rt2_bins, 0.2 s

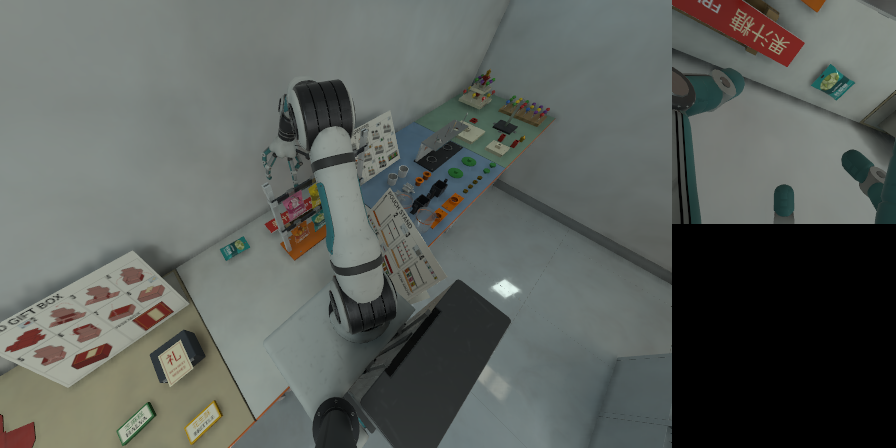R 651 -167 342, 11 33 -94, 37 86 35, 97, tips 0 -57 146, 113 -37 129, 33 46 147, -33 46 146, -111 -36 131. Base. Camera -4 136 959, 42 -39 -82, -68 -73 0

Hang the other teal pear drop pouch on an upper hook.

0 130 156 101 120 129 184 98 128 128 128 128 128 128 128 128 128 128 128 128 128 128 128 128 128 128
